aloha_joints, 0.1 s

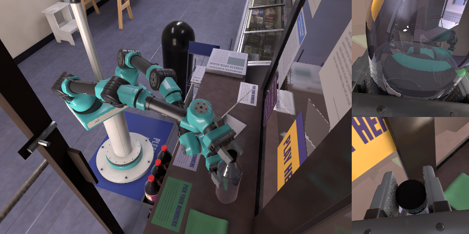R joints -20 69 36 -98 32 -93, 985 -3 1202, 97 -14 -21, -16 -99 -4, 34. L joints -15 73 44 -18 -25 -6, 1002 -3 1060, 92 -37 9, -37 -93 -6, 79. Camera 1132 -396 1801, -49 46 -74, 67 74 1
[-0.260, 1.279, 0.762, -0.314, -0.445, -0.107, 0.84, -0.353, 1.208, 0.628, -1.719, 0.564, -1.615, 0.37]

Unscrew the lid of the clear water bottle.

[-0.260, 1.280, 0.760, -0.310, -0.447, -0.112, 0.74, -0.325, 1.148, 0.734, -1.812, 0.438, -1.551, 0.26]
